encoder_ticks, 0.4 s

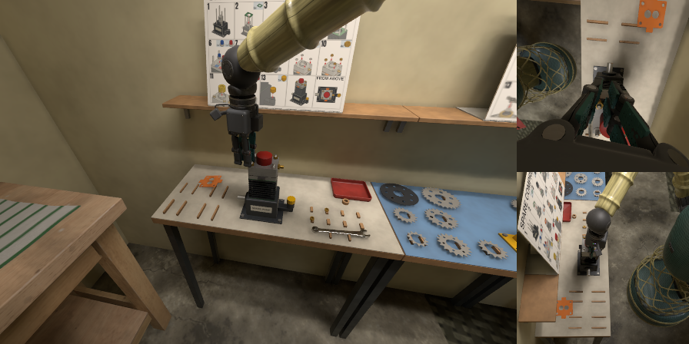R joints 154 8 41 105 -25 -62 160, 623 51 220, 0 1 -100, 93 -37 0, 13. Torso joints 442. Camera 138 2 508, 82 2 -57, 2 -100 0
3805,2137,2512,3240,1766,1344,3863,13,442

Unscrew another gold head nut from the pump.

3735,2224,2628,3267,1629,1292,3476,0,443
